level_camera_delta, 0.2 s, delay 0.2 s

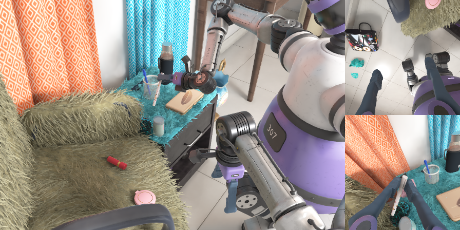R -9 802 1256, -76 30 58, 63 58 52, 10. L 160 725 612, 0 100 0, -19 0 98, 100. Camera 1054, 2 62 78, 100 -4 0

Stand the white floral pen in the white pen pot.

R485496609556493490490 L500500500
